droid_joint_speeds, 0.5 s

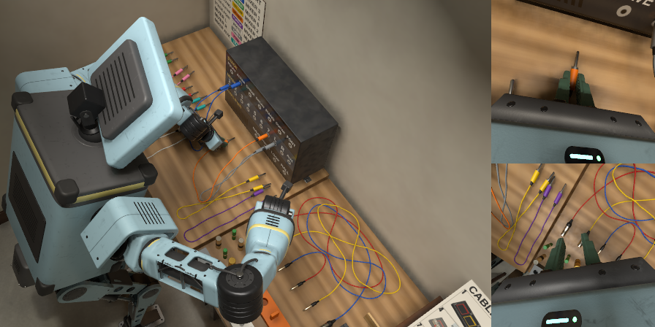R joints -23 119 31 118 101 -43 -1, 474 -306 175, 26 27 -93, 70 -71 -1, 30. L joints 94 29 -102 103 32 -70 90, 543 106 16, 56 0 -83, -1 -100 0, 12. Torso joints 436. Base. Camera -11 -792 1519, 32 43 -84, 84 -53 5

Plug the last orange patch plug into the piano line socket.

[0.00, 0.00, 0.00, 0.00, 0.00, 0.00, 0.00, 0.73, 0.30, 0.07, 0.17, 0.34, 0.43, -0.32, -0.07, 1.00, 0.000, 0.000, 0.000, 0.000]
